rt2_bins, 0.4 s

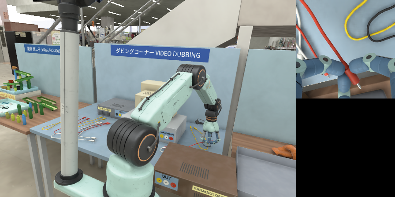R 596 -181 62, 1 -7 -100, 68 -73 6, 7, tips 0 -10 131, 13 7 132, -10 3 130. Base. Camera -430 -239 622, 87 41 -29, 44 -90 4

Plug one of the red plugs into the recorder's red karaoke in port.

0 97 188 157 93 129 182 255 128 128 128 127 127 128 129 127 129 128 128 128
